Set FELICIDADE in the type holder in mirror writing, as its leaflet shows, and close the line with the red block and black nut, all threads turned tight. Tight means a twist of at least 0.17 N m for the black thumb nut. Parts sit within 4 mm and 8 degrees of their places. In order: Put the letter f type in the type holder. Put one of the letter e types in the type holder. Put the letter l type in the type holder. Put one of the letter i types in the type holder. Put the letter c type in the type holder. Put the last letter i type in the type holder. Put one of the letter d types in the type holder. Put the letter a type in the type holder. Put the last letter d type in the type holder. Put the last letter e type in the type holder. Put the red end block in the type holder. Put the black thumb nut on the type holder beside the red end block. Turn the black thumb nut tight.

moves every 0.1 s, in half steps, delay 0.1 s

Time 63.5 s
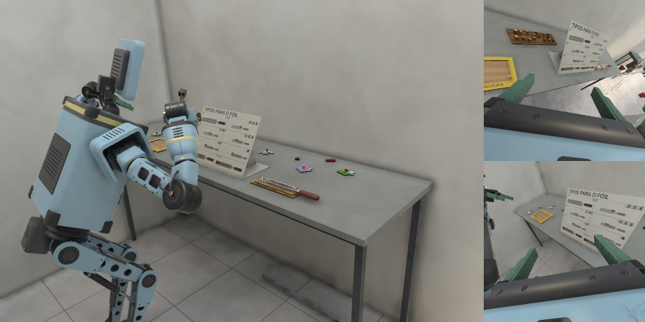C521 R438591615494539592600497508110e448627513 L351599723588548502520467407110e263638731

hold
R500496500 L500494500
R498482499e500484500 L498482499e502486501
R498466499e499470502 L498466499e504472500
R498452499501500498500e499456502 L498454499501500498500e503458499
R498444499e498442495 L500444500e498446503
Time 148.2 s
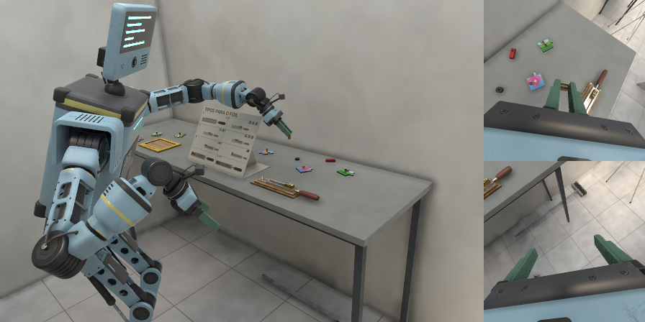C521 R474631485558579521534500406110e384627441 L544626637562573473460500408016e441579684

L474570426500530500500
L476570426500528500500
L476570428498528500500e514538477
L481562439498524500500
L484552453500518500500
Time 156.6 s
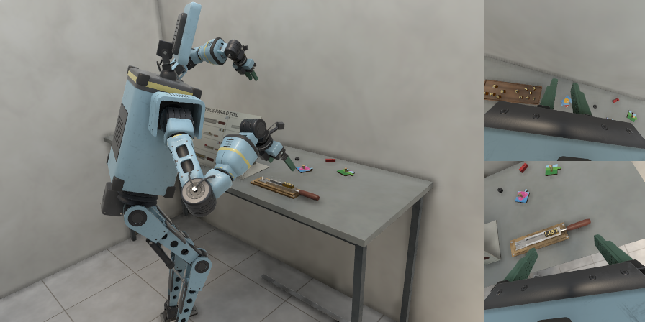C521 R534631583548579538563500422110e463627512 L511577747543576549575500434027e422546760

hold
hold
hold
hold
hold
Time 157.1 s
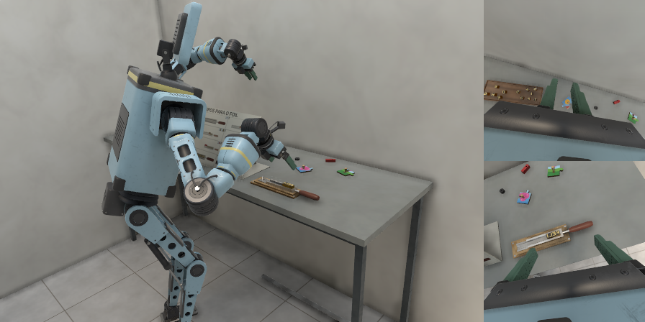C521 R534631583548579539563500422110e463627512 L510576747543576549576500435027e421546760

hold
L493512504500494500500
L485528511500486500500
L475548518500478500500
L465560524500472500500
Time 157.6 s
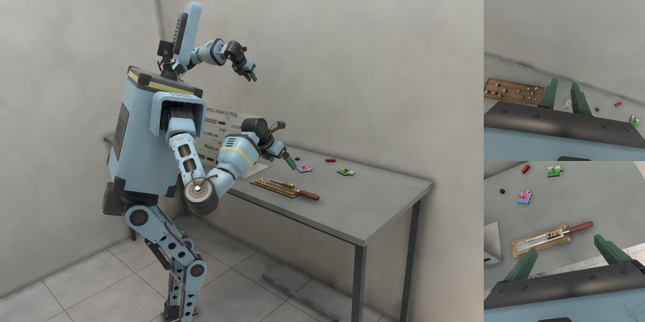C521 R534631583548579539563500422110e463627512 L508580749539576552580500440027e421548761

L460572527498466501500
L458576529498464501500
L460576529500464500500e499526512
L458576529500464500500e500524510
L458578529498462501500e501530511
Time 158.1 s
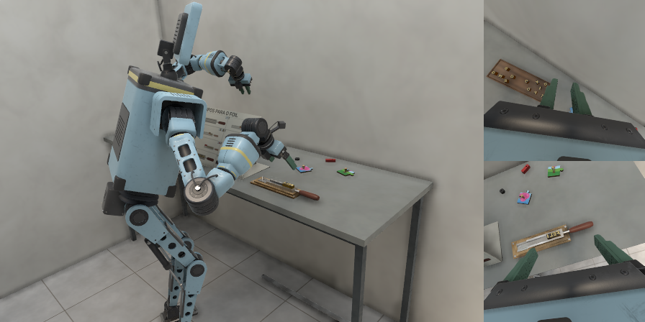C521 R534631583548579539563500422110e463627512 L497600756521576561595499468027e421555765

L458576529498464501500e501532511
L458578529500464502500e501532511
L458574529500464500500
L458580529498464500500
L457578531498464500500
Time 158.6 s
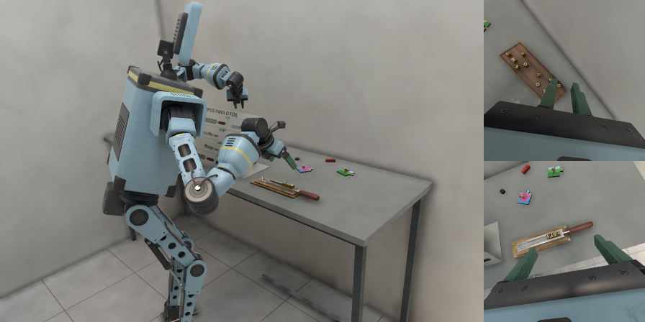C521 R534631583548579539563500422110e463627512 L486621764499577563600500501027e421564768

L457576531498464500500
L458576529498464500500
L458576529498464500500
L460576527500464500500e497530505
L463572526500466502500
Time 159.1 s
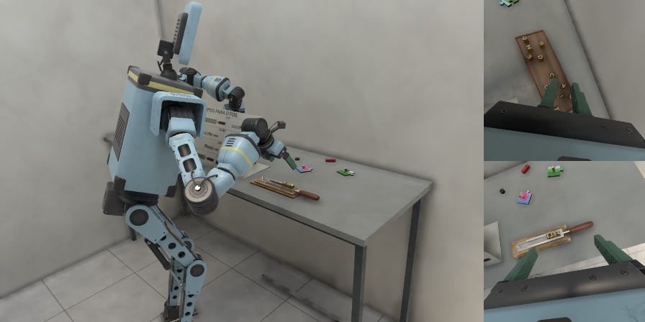C521 R534631583548579539563500422110e463627512 L474642772479578558594500535027e419575770

L468564521498472500500
L473560518498478500500
L478554515500482500500
L487548509500488500500
L493538504500492500500
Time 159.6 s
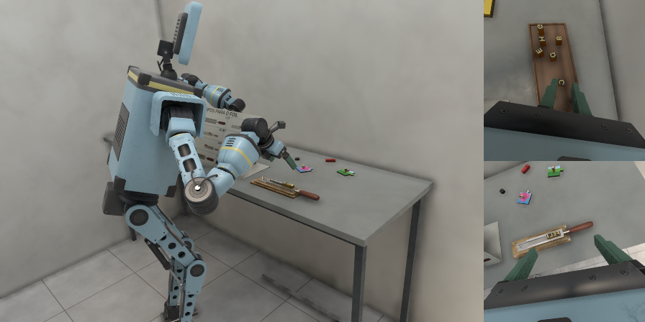C521 R534631583548579538563500422110e463627512 L466658777466578552583500555027e419583771

L498522501
hold
L500500500
hold
hold
hold
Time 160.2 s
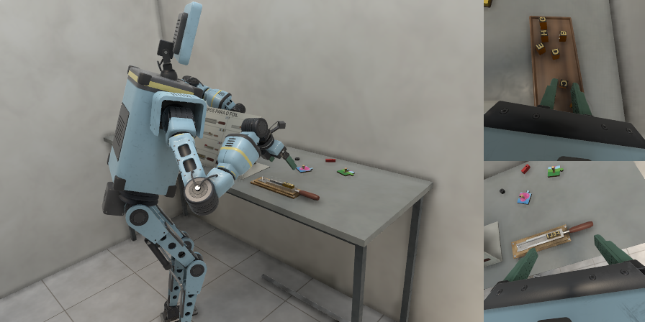C521 R534631583548579539563500422110e463627512 L466662777465578551582500557027e420584770

L500500502
hold
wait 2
L494506507498502500500
L491512512
L491516510
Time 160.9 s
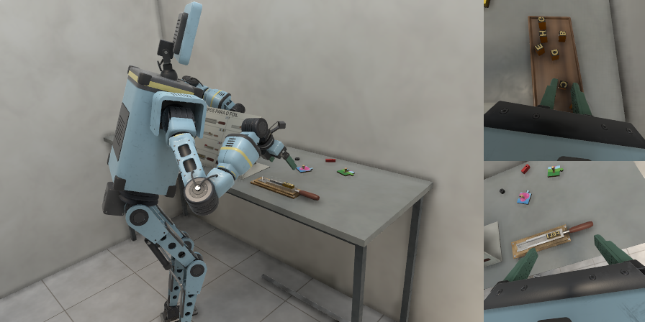C521 R534631583548579539563500422110e463627512 L465663779465579551583500556027e418585771

L497516505
L500516502
L500514500
L500508500
hold
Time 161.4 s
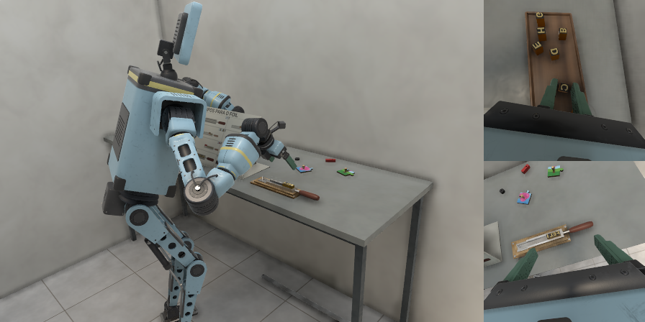C521 R534631583548579539563500422110e463627512 L464667780465579551583500556027e418586771

hold
L500500500500502498481
hold
L500500500500500500500
hold
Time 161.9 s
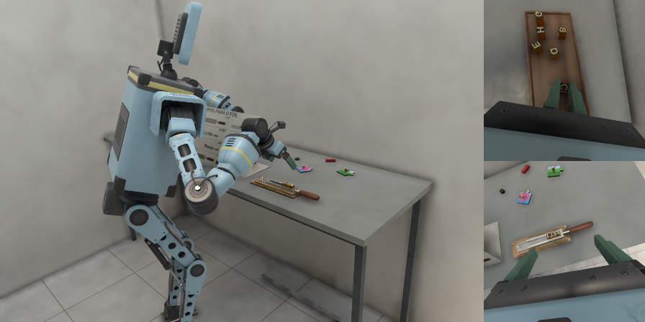C521 R534631583548579539563500422110e463627512 L464667780466579551583500556016e418586771

hold
hold
L500482500
L500462498500502500500
L506436491500506500500e491464504
L512418484500512500500
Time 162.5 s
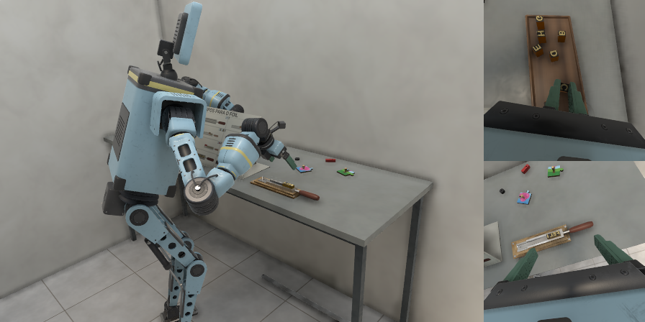C521 R534631583548579539563500422110e463627512 L464662779467579551584500555016e416582772

L521410472500522500500
L530416462500530500500
L536424455502534500500
L539428452501536502500
L539432452500536502500e517462488
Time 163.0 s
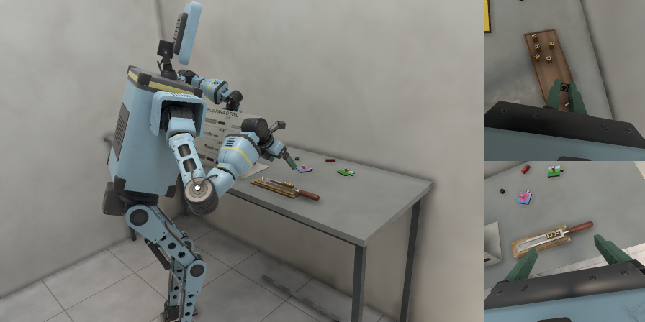C521 R534631583548579539563500422110e463627512 L472640770480579558595500532016e417572771

L538434454500536500500e514456487
L539434452500538500500e514462487
L539432452500538500500e511462488
L537436452500538500500
L539428452500536500500
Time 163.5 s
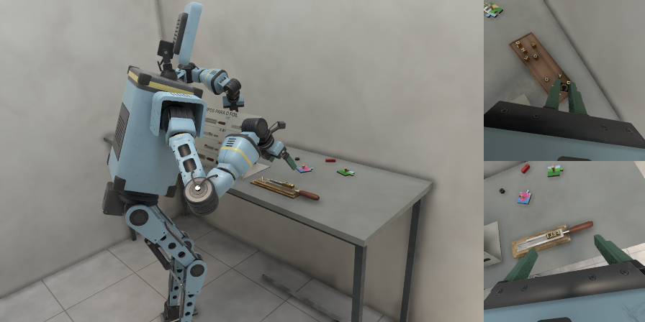C521 R534632583547579539563500422110e463627512 L482622757501579561600500498016e420562767

L539432452500536500500
L538434454500536500500
L538434454500538500500
L539434452500538500500
L539434452500538500500e507464481
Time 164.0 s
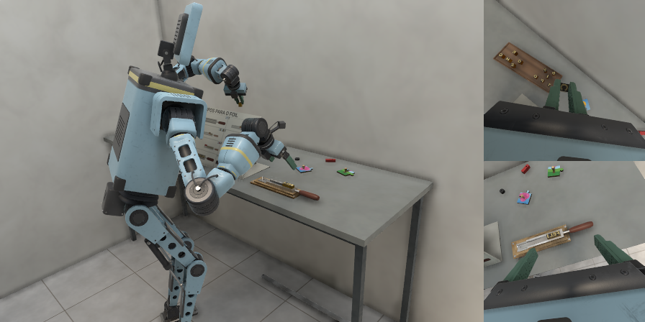C521 R534631583548579538563500422110e463627512 L493603744522579557593500464016e423554763

L538434454500536500500
L538432454500536500500
L539434452500538500500
L536436453498536500500
L533440459500532500500
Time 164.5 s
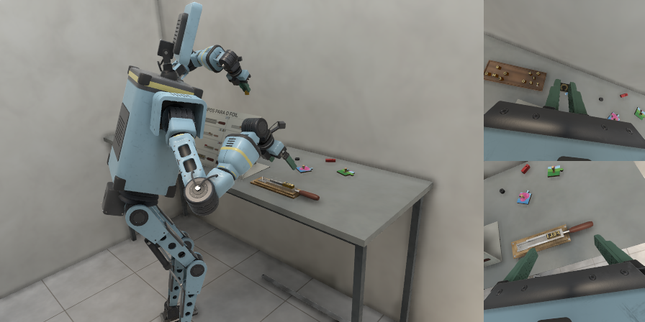C521 R534631583548579538563500422110e463627512 L503585731540579547576500435016e425546758

L527454468500526500500
L518470478500518500500
L509484490
L503494497500504498500
hold
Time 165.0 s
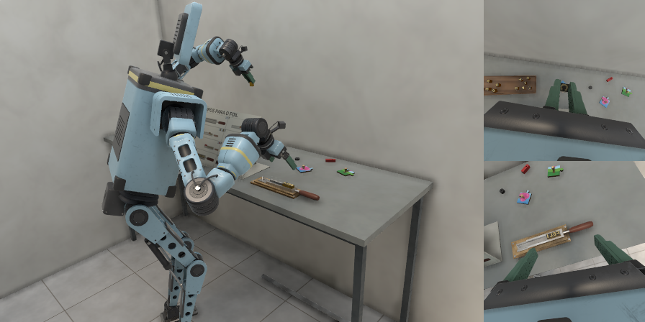C521 R534631583548579538563500422110e463627512 L508576725547579539564500423016e427544756

hold
hold
B497497500
B493492500
B488486501
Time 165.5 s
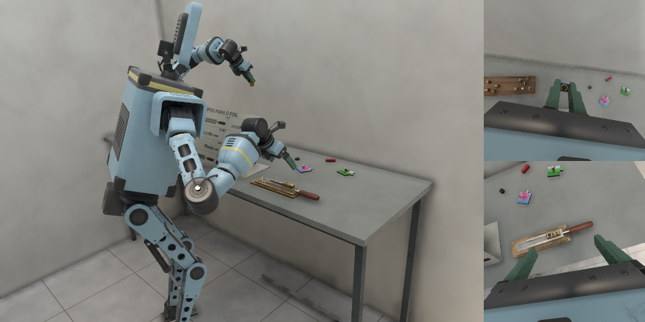C521 R533631582548579538563500422110e462627510 L508577724548579539563500422016e426544754

B483481501
B478476501
B475472501
B472468502
B470466502
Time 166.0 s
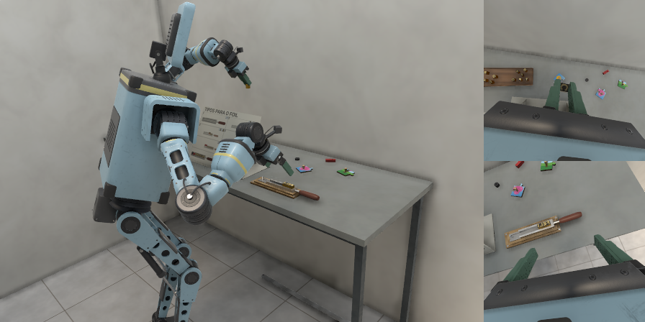C521 R528631565547579539563500423110e458627493 L502577707548579539563500423016e420544737

B468464501
B467463501
B468464502
B469465502
L501500502 B470467501
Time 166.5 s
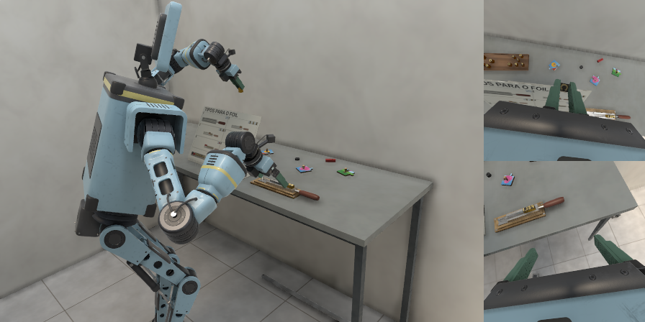C521 R521631541547579539564500423110e451627469 L493576683547579539564500423016e411544713

B473470501
B477473501
B481478501
B485483501
B489489501
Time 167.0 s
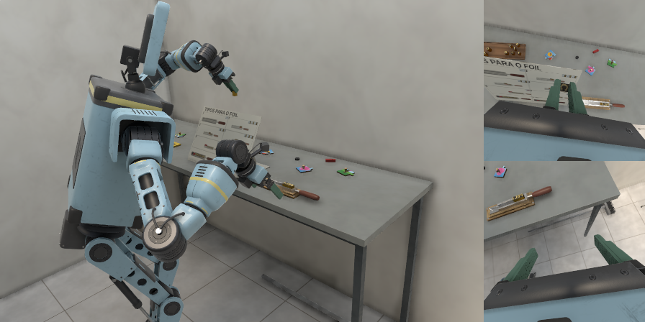C521 R516631524547579539564500423110e446627452 L488576665547579540564500423016e406544696

B494494501
hold
hold
hold
hold
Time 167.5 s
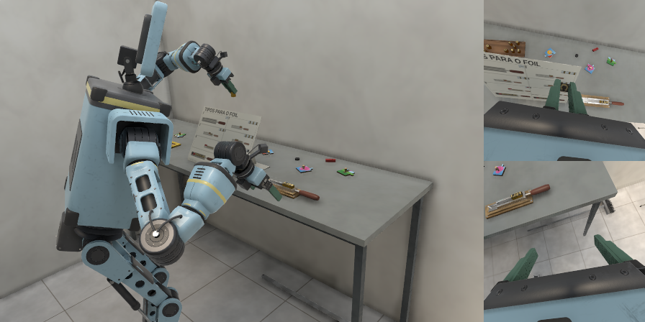C521 R515631523547579539564500423110e445627450 L487577665547579540564500423016e405544694

hold
L506510491500506500500
L515526483500514500500
L527544470500524500500
L534554459500532500500
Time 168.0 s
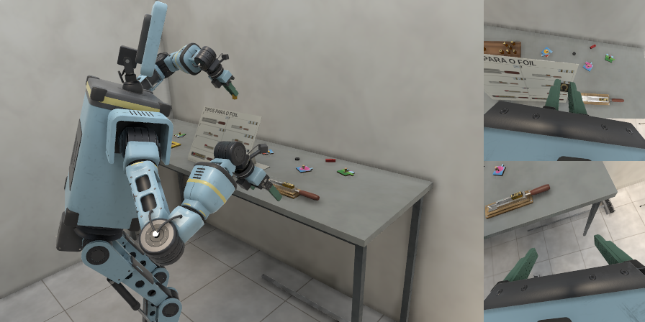C521 R515631522547579539564500423110e445627450 L490581661551579535556500417016e407547694

L539562455500536500500
L542566453500536500500
L542568453498538499500
L540568453498538499500e523534498
L540566451498538499500
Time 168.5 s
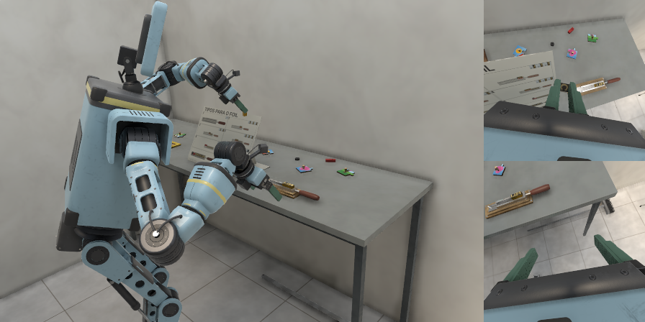C521 R515631522547579539564500423110e445627450 L501599648559579516526500403016e414557694

L540566451500538500500
L542566451501538498500
L542568451501538498500
L542568453498538499500
L540568453498540499500
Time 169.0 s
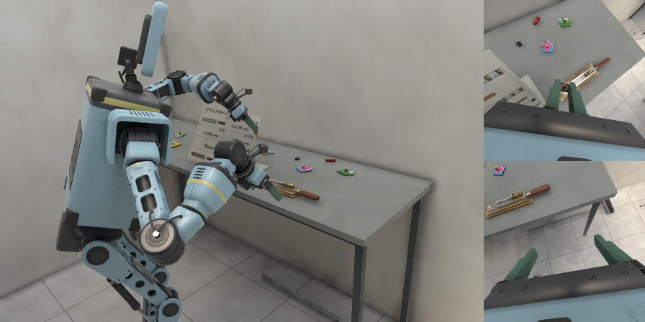C521 R515631522547579539564500423110e445627450 L512617635561579494490500400016e422569691

L540568451500540500500e531540477
L540568451500538500500
L542566451500538500500
L542570453498538499500
L542568453498538499500
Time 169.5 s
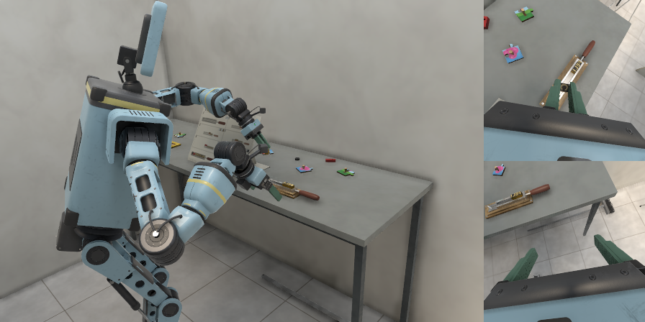C521 R515631522547579539564500423110e445627450 L523636622555579473456500410016e432581683

L539566455500536500500
L534558459500530500500
L526550466498524499500
L521546475498520499500
L518546480500518500500
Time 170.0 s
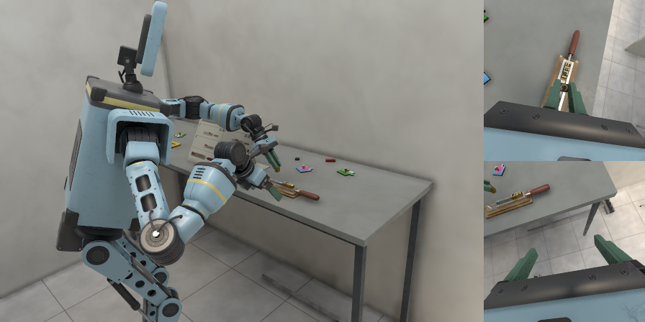C521 R515631522547579539564500423110e445627450 L531651612546579459434499425016e439595671

L512544487500512500500
L506536491501506498500
L502522499
L500508500
hold
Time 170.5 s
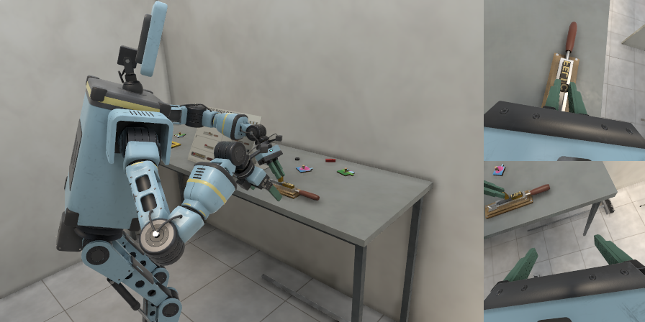C521 R515631522547579539564500423110e445627450 L533659610544579457430500429016e440600666

hold
L500502500
L502506499499500502500
L505510497
L505510495
L505510497
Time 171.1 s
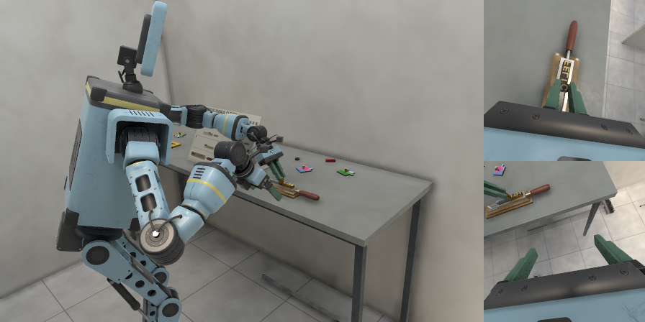C521 R515631522547579539564500423110e445627450 L534660609543579457430500429016e441601664

L503510497
L502510499
L502510499
L502510499
L502510499
